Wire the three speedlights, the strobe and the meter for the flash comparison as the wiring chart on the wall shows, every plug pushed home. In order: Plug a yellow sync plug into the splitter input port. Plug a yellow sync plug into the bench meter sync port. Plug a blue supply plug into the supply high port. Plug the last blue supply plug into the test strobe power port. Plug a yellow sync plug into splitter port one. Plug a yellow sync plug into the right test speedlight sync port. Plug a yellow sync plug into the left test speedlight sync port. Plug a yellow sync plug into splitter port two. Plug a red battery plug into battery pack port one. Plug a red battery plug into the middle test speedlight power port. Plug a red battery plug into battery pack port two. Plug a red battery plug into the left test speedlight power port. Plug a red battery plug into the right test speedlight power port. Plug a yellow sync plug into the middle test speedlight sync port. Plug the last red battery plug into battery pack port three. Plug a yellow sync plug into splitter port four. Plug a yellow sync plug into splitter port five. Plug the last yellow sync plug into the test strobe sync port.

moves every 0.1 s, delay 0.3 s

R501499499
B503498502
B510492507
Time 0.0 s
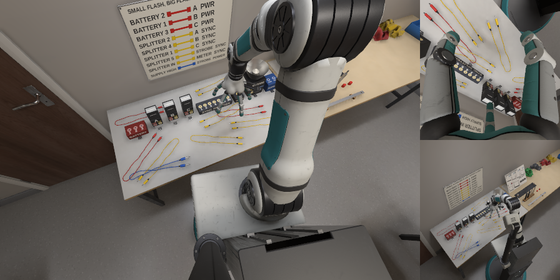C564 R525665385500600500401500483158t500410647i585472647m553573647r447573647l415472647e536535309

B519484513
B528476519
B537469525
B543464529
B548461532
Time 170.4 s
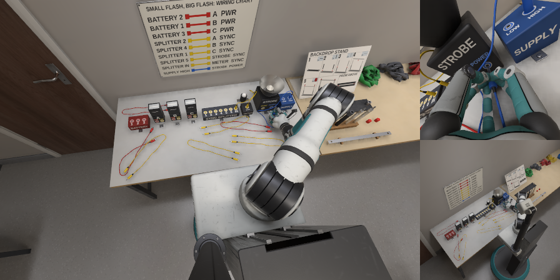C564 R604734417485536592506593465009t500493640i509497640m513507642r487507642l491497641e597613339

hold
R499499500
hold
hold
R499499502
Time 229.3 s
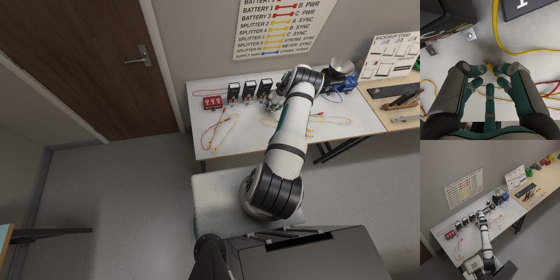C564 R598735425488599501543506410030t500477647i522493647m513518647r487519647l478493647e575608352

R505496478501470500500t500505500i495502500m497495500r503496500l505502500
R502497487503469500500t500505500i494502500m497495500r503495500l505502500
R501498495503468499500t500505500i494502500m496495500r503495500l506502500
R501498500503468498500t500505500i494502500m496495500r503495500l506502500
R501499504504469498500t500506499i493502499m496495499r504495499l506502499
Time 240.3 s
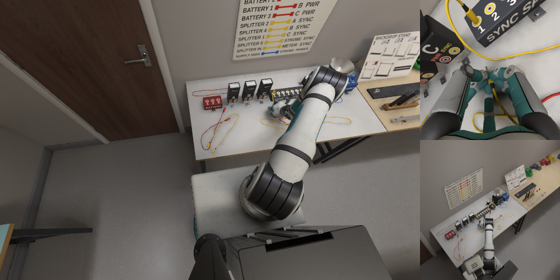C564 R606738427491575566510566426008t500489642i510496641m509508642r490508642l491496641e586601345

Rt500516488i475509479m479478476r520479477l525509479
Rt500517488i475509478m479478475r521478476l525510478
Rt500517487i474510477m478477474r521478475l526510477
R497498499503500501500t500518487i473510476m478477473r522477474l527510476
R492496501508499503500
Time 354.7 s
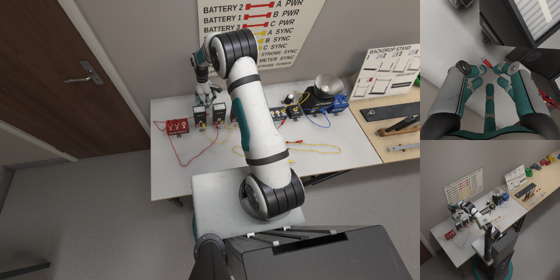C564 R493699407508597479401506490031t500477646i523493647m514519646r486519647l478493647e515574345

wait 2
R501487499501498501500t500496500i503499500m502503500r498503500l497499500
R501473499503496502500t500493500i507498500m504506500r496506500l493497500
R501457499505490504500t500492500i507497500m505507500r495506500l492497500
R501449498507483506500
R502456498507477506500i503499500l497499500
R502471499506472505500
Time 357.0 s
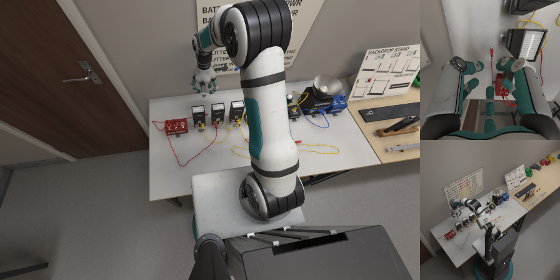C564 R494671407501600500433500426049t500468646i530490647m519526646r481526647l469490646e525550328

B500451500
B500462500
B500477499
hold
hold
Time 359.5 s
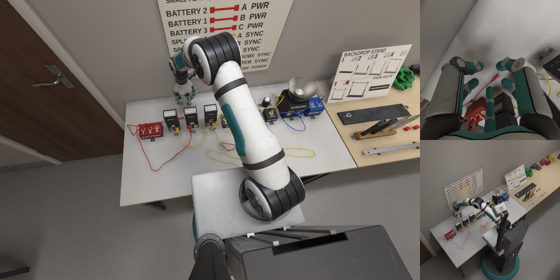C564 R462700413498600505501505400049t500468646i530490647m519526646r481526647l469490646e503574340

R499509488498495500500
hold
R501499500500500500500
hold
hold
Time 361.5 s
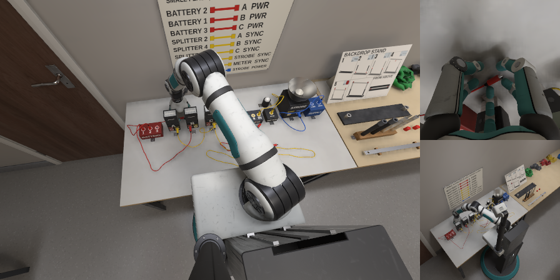C564 R456721402500600500524500403049t500468646i530490647m519526646r481526647l469490646e496586341

R497499513
R498497512
R500487506
R501478501
R501482498
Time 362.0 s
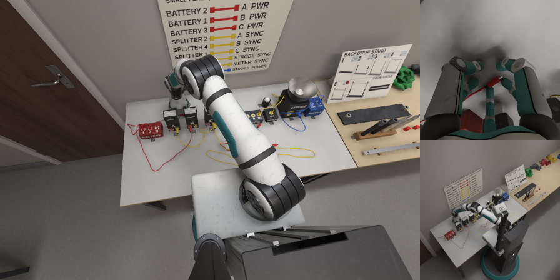C564 R455722407500600500524500403049t500468646i530490647m519526646r481526647l469490646e496591343

hold
R501499499
hold
hold
hold
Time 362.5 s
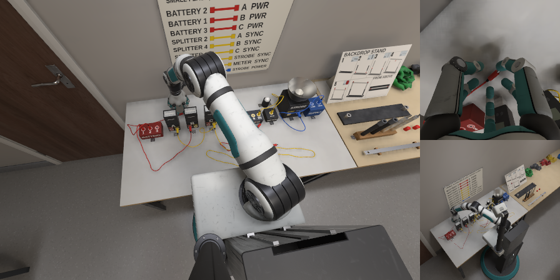C564 R454716409500600500524500403049t500468646i530490647m519526646r481526647l469490646e497588343

hold
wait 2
R501498499500503500500t500503500i496501500m498498500r502497500l503501500
R501496499500507500500t500505500i495502500m497496500r503496500l504501500
R501494499501515500500i495502500r503496500l504501500
R501492499502522500500t500505500i494502500m497496500r503496500l505502500
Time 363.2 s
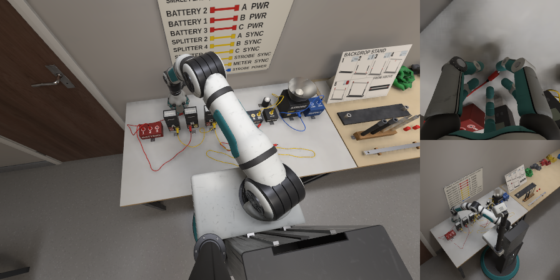C564 R454716409500600500524500403049t500468646i530490647m519526646r481526647l469490646e497588342

R501492499502526500500t500504500m497496500r503496500l505502500
R501493499502528500500t500501499i497501498m499498499r502498499l502501499
R501494499502529500500t500505498i492502496m496494497r504494497l507502497
R500493499502528501500t500499500i499500500m501500500r500499500l500499500
R500493499502528501500t500502499i497501499m498497499r502497499l503501499
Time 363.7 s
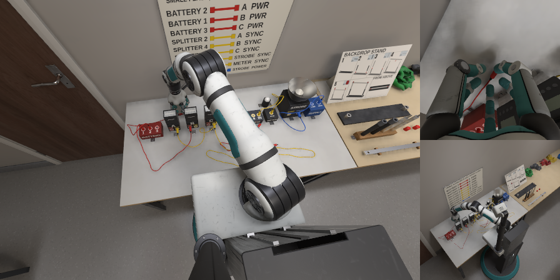C564 R454713409500600502493502400035t500475647i523493647m515521647r485521647l475492647e497585342

R501494499502528501500t500504498i494502497m496495497r504495497l506502497
R501494499502528501500t500507497i490503495m493492495r506492495l510504495
R501493499502528501500
R501492499502528502500i496501498m497496498l504501498
R501492499502526502500t500494503i511497505m506507505r494508505l491497505
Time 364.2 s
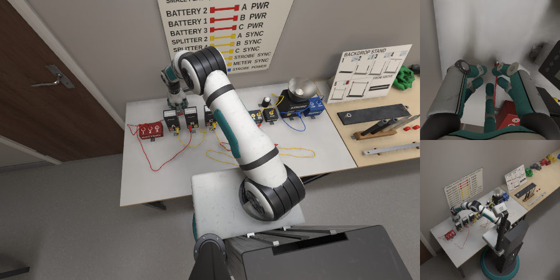C564 R454711409501600505448505415028t500477645i519494645m513518645r487517645l479493645e497582340

R501494499502518501500t500494504
R501496499501510500500t500495503
Rm502503502
hold
hold
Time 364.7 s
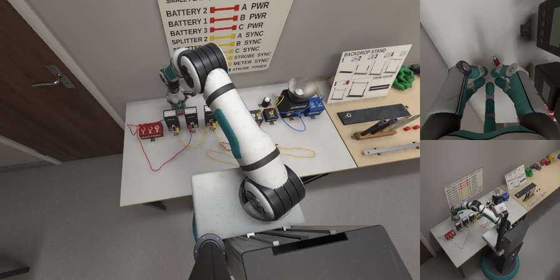C564 R454707409501600508414505450021t500480644i516495644m510514644r490514644l483494644e497579339

B500504500
B500515500
B500526499
B500530499
R499499499 B500524500
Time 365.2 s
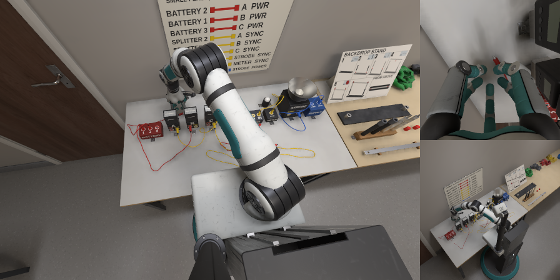C564 R454707409502600508411506454031t500477646i522493646m514519647r486519646l478493646e496579338

hold
R505497500500501501500
hold
hold
hold
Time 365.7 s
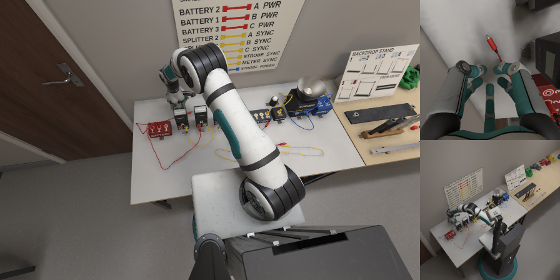C564 R456707410502600509411506454031t500477646i522493646m514519647r486519646l478493646e499579339

hold
hold
hold
R507499498499501500500
R514501496498502499500
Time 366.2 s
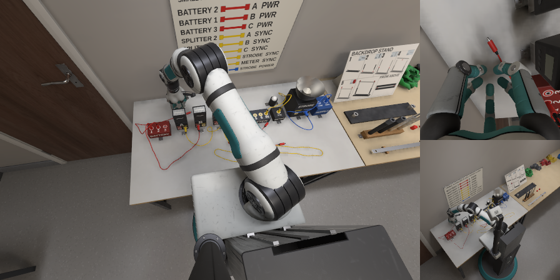C564 R454707409502600508411505455031t500477646i522493646m514519647r486519646l478493646e497579339

R521507494498502498500
R524514493497503498500
R520517494497503498500
R513514497498502499500
R506507498
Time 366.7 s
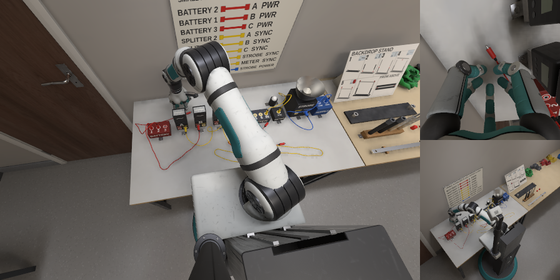C564 R458708408503600506410505456031t500477646i522493646m514519647r486519646l478493646e499578339

R503501498499500500500
hold
R501499500
hold
hold
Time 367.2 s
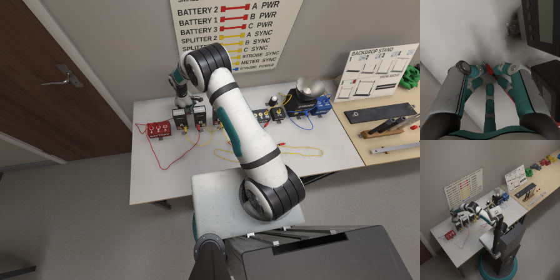C564 R465714406505600502409506459031t500477646i522493646m514519647r486519646l478493646e500581341

hold
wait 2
R502506501501499500500
R503513502501498500500
R503514501
R502510500500499500500
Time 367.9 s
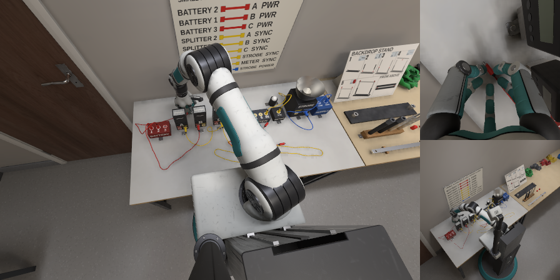C564 R465714406505600502409506459031t500477646i522493646m514519647r486519646l478493646e500581341

R502506500
R502505500500501500500
R502503501500506500500
R501501501500511500500
R500500501500514500500
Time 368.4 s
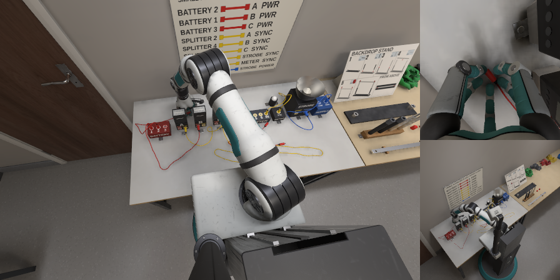C564 R466721407506600503410506457031t500477646i522493646m514519647r486519646l478493646e499586343

R500499501500513500500t500499500i499500500m499498499r501499500l501500500
R501499501500508500500i496501500m497496499r502497500l504501500
R503499500t500502499i498500499m498498499r501498499l502501499
R504499500
R503499500501500499500m499499499
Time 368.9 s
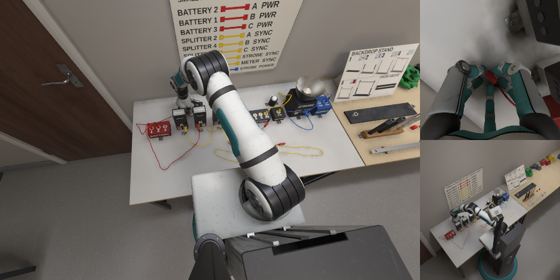C564 R466721408506600502404507474031t500476646i522493646m514519647r486519646l478493646e499588344

R501498499502500492500t500501500m499498499
R499497498503500485500
R497497498505500480500
R496497499506500477500
R496497498506500476500
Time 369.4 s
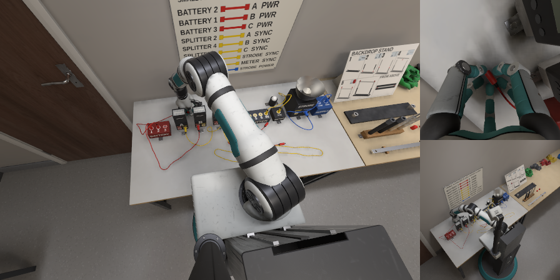C564 R467721408514599503404515477028t500477646i520493645m512518646r487517645l480494645e498588344

R496497498506500476500
R496498499506500476500
R496499499506500478500
R498499498504500486500m500498499
Rt500502499
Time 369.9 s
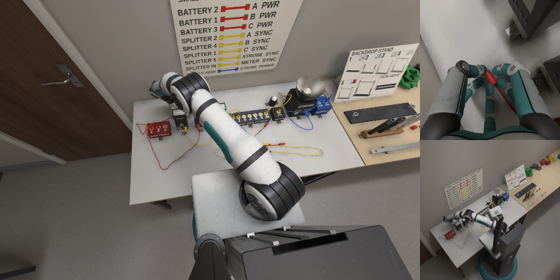C564 R466720408549586511416550480028t500477646i520493645m512518646r487517645l480494645e486602339

Rm500499500
hold
Rt500503499i498501499m498497499r502498499l502500499
Rt500507497i492503496m494491495r505493496l508502496
Rt500512494i485505492m490486491r509488492l515505492
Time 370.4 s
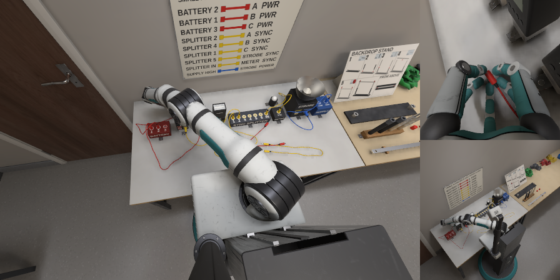C564 R465719408566573516429568484028t500477646i520493645m513518646r487517645l480494645e482616336

Rt500513493i485505491m489485489r510487491l516505491
Rt500512493i486504491m491488490r509488491l514505491
Rt500513492i484505489m490486489r510487489l517505488
R501498499t500514491i482506487m489485488r511486488l518506487
R501491499t500513492
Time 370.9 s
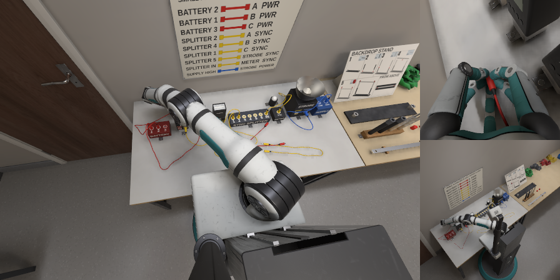C564 R465719408566573516429568483011t500484643i512496641m507510641r493510641l488496641e482616336

R501484499m489487489r510486489l519505487
R501481499
R502483499
R501488499i482506487m490487489
R501495499l519505486
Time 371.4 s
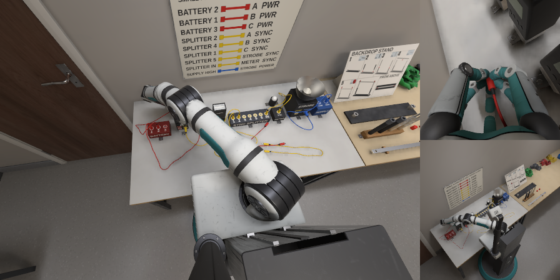C564 R465715408566573516429568483009t500485643i511496641m507509641r493509641l489496641e482613336

hold
hold
R505499505
R509499511m490488490r509487490
R512499513
R510499511
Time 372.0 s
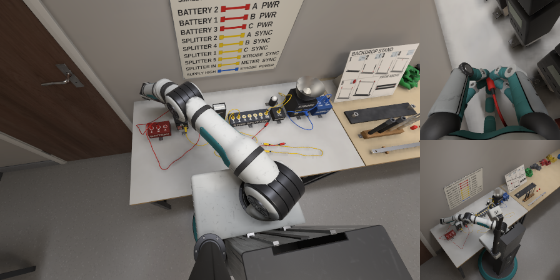C564 R465712408566573516429568483009t500485643i511496641m507509641r493509641l489496641e482609336

R506498507
R503498502i481506486m490488491l520505485
hold
hold
hold
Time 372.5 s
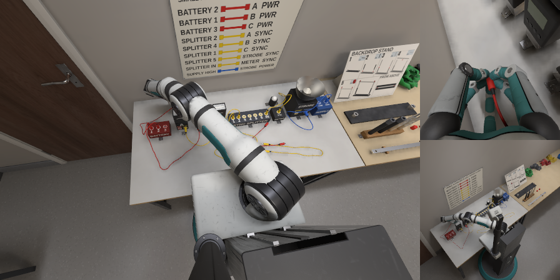C564 R469712414566573515429568483009t500485643i511496641m507509641r493509641l489496641e484611338

hold
R501505499
R501511499
R501514499
R501512499t500510494i485504490m493491493r507490493l516503489
R502507499t500503498i495502497m497497498r502496498l506501497
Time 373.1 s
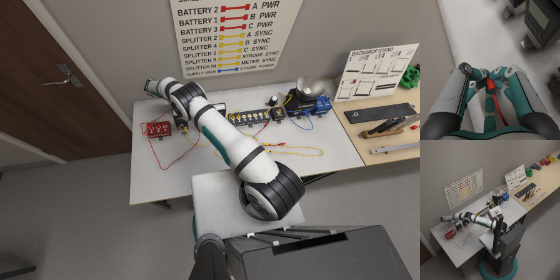C564 R469713414566573516429568483009t500485643i511496641m507509642r493509641l489496641e484612339

Rt500499500i501500500m500501500r500501500l499500500
hold
Rm500500499r500500499
Rt500499499i500500499m500500499r500500499l500500499
Rt500497500i502499500m501502500r499502500l498499500
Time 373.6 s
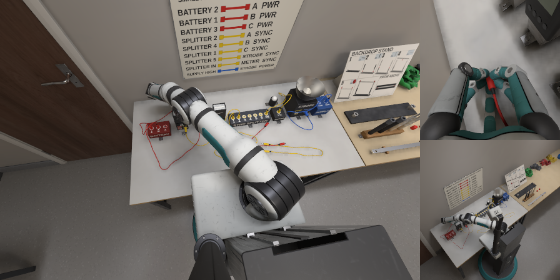C564 R470718414566573516429568483011t500484643i512496641m507510642r492510642l488496642e484617339

Rt500495500i504499500m502503500r497503500l496498500
Rt500497500i504499500m502503500r498503500
Rt500499500i502499500l498499500
R500498499
R499493498
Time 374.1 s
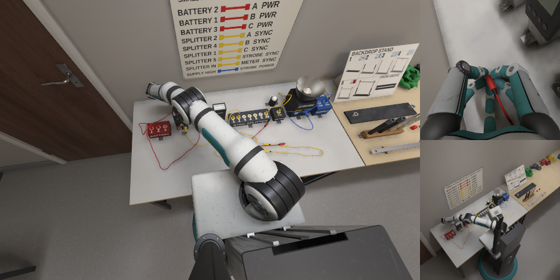C564 R470718414566573516429568483017t500481643i515495641m509512642r491512641l485495642e484617339

R497487498m500499500
R496484498
R497485498r500499500
R499490499
hold
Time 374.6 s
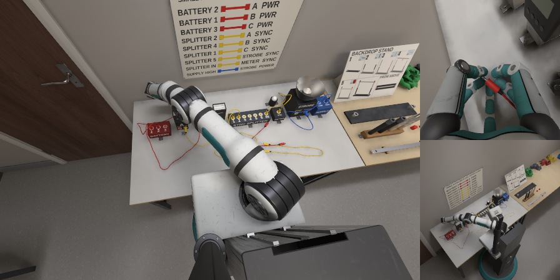C564 R469716414566573516429568483021t500480643i517494641m510514642r489514641l483494642e484615338

hold
hold
R502498499498499503500t500494504i508498505m504506504r496507505l492498505
R502497499496499507500t500495504m505507504
R504496500493499514500t500498501i503499502m501502501r499503502l498499502
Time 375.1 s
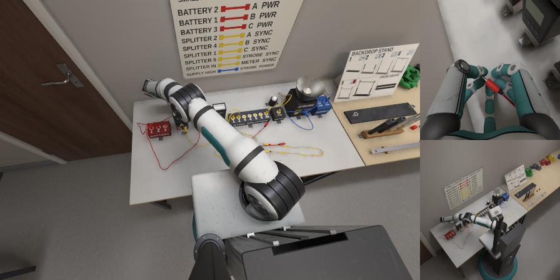C564 R468712414566573516429568483021t500480643i517494641m510514642r489513641l483494642e484612338

R505498500490499520500t500500501i502499502m501502502r499502502l499499502
R506499501490499525500i501500501m500501501r500500501l500500501
R505501500492500526500t500503499i497501499m498498499r502496498l504501498
R505501500495501526500t500508497i490503496m494492496r507491495l510504495
R505502500498502525500t500501500i499500500m500500501r500500501l500500501
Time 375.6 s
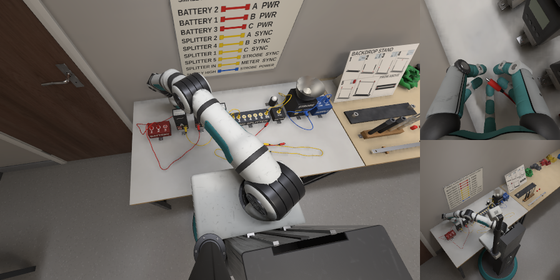C564 R468712414551585509418552476031t500476646i523493645m514518645r486519646l478492646e488601341

R505502500500502519500i502499502l497499502
R503502500501501511500t500496502m501504502r498505503
R501501499500500505500m500503501r499504501
R501500499500500502500m500501500r500501500
R502499499r501500499l499500500
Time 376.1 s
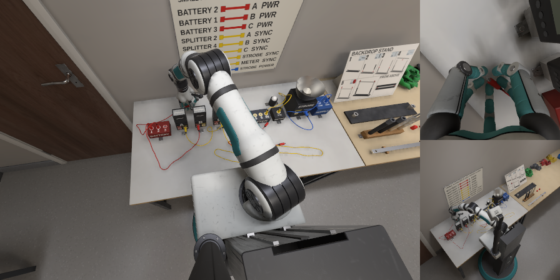C564 R469714414513599501404513474026t500479645i519494645m514517646r487516646l481494645e501586344

Rr501499499
hold
hold
hold
hold
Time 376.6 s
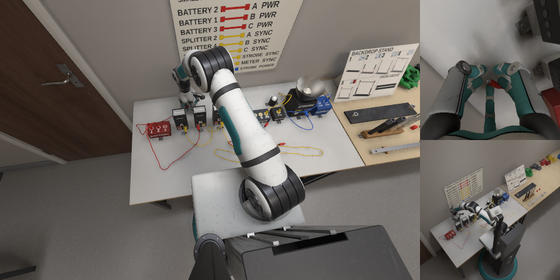C564 R469714414506600502403506475032t500477647i522493647m514519647r486519647l478493646e502585344

hold
R500497500500498500500
R498496501500494500500
R494495504500487500500
R490496506500481500500
R488498508500479500500
R489501507500479500500
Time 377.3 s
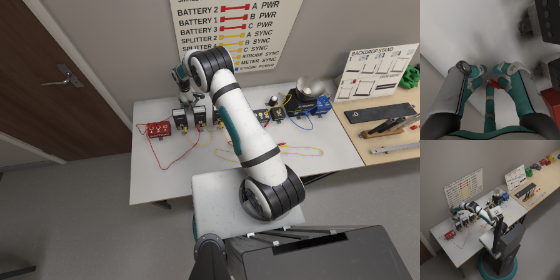C564 R468714414506600502405506471032t500477647i522493647m514519647r486519647l478493646e502585344

R492502505500484501500
R496502502500491501500
hold
hold
R501499499
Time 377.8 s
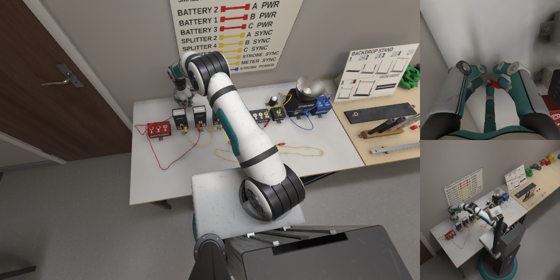C564 R463714418505600503420506440032t500477647i522493647m514519647r486519647l478493646e500589345

hold
hold
hold
hold
hold
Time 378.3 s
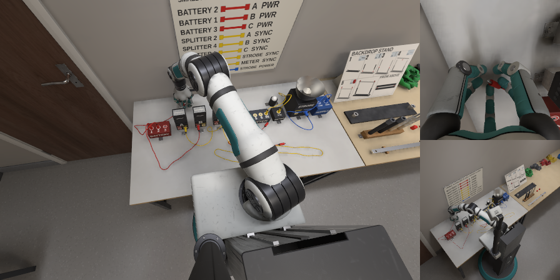C564 R462714418505600504422506438032t500477647i522493647m514519647r486519647l478493646e500590345

R496495497501494500500
R490492494501487500500
R482493492500481500500
R478498490500477500500
R480503491500479500500
R487505493500484500500
R494504496500492500500
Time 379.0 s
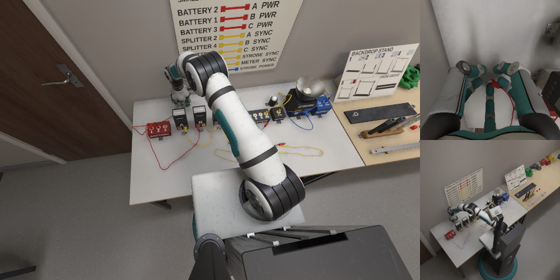C564 R458712417504600505433506426032t500477647i522493647m514519647r486519647l478493646e498588343

hold
hold
hold
hold
hold
